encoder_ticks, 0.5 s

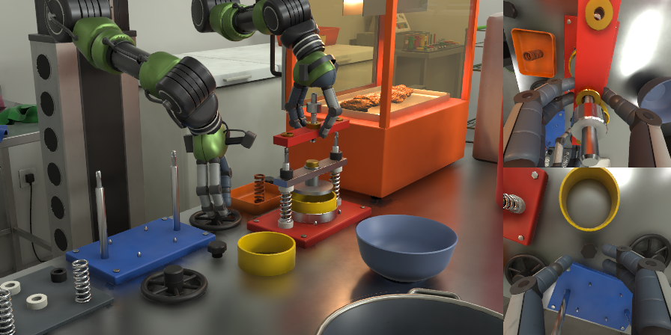R joints 4 15 65 37 -95 52, 545 -183 102, 15 6 -99, 47 -88 2, 40, tips 0 -29 146, 12 28 147, -12 28 146. L joints -21 10 88 -16 -61 -155, 569 59 203, -1 1 -100, 100 1 -1, 29, tips 0 25 145, 12 -22 146, -12 -22 146. Torso joints 837. Base. Camera 1282 -932 488, -63 72 -29, 75 66 0
2099,2216,2784,2464,971,2641,40,0,-29,146,12,28,147,-12,28,146,1804,2163,3050,1866,1349,281,29,0,25,145,12,-22,146,-12,-22,146,837,0,0,2048

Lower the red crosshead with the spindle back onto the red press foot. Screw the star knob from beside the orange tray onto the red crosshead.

2101,2257,2674,2478,1053,2808,39,0,-29,145,12,27,147,-12,28,147,1803,2159,3058,1865,1349,281,14,0,-11,127,12,6,133,-12,5,134,837,0,0,2048
